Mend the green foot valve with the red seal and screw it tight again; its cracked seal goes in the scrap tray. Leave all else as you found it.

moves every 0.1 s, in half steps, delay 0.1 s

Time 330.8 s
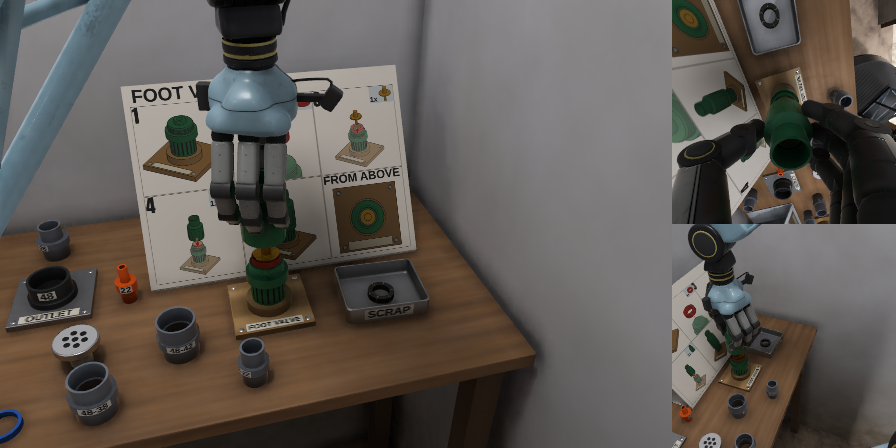C533 R477597410500600497491497400052t500466675i530529677m500541679r470526676e501466316

R500540500500490500500
R500540500500490500500
R499530497
R498522499500496500500
R500516500
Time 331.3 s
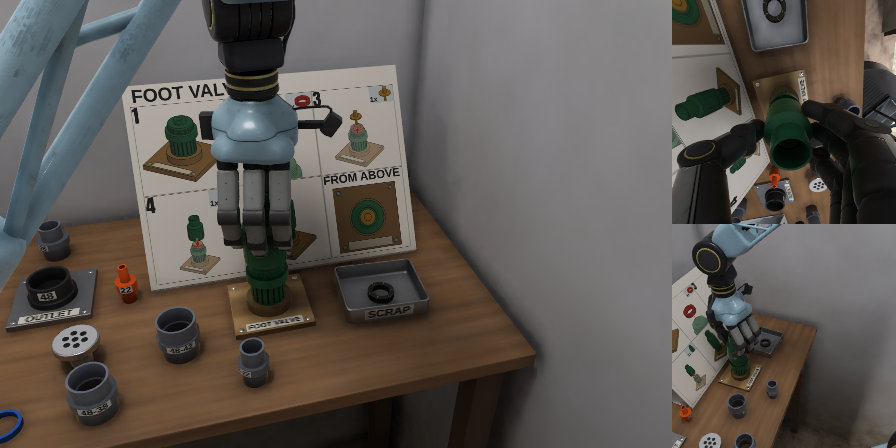C533 R477606410500600497499497400052t500466675i530529677m500541679r470526676e505470320

R500512500
hold
R501502498
hold
hold
R503502499500528500500t500511498i500497499
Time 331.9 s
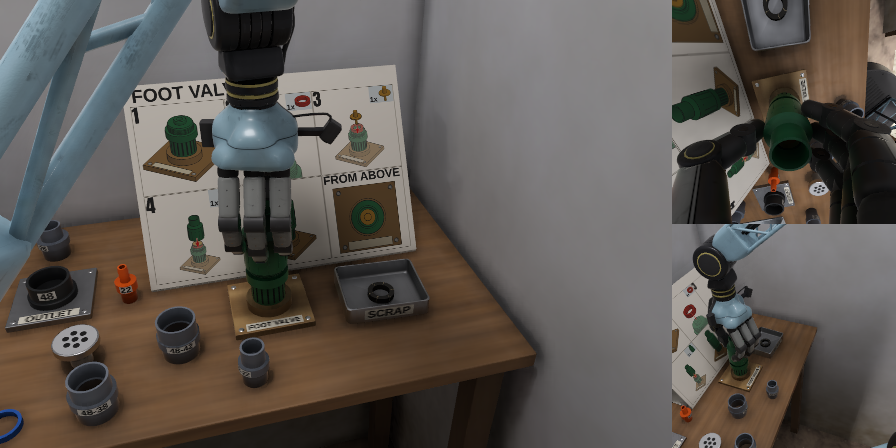C533 R477608410500600497499497400052t500466675i530529677m500541679r470526676e505471322

R503502499500558500500
R504502498500582500500
R506502499502596501500
R506502499501604498500
R505502496500606500500
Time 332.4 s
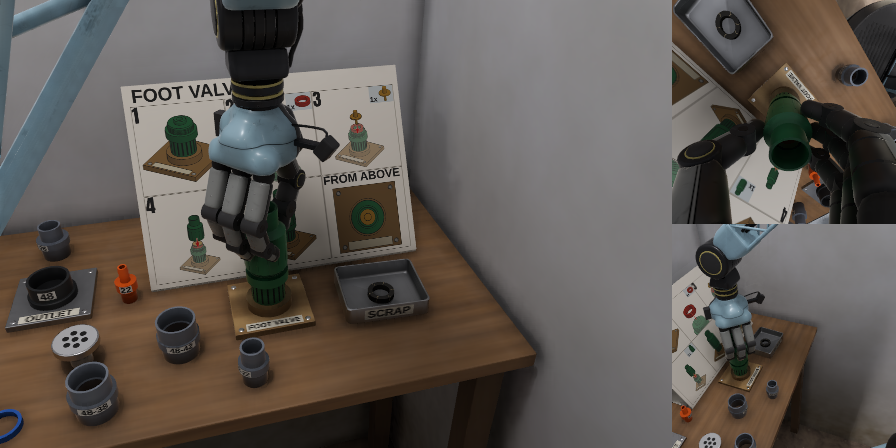C533 R477608410498600498442497419052t500466676i530528677m500540679r470526676e499467322

R505502496500606500500
R503502495500606500500
R503502495500604500500
R503502495500604500500
R502502494500604500500
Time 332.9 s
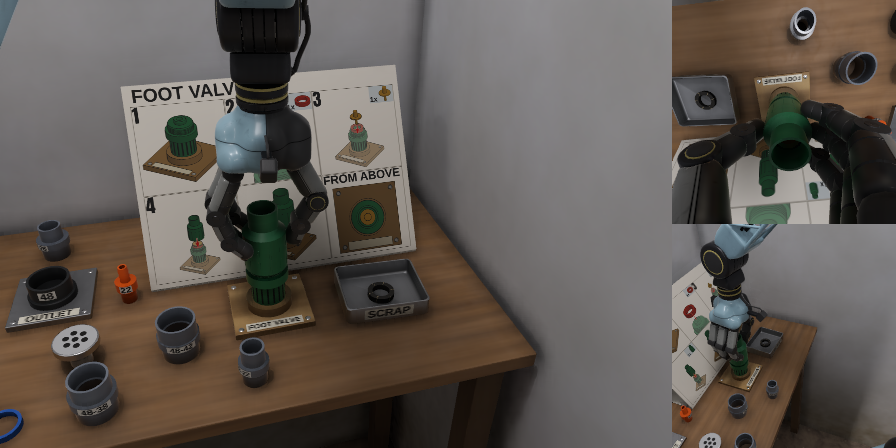C533 R478608409497600500400497499052t500466676i530528677m500541679r470526676e486460324

R499502494498604499500
R499502494500602500500
R499502494500600500500
R498502496500600500500
R498502496500598500500
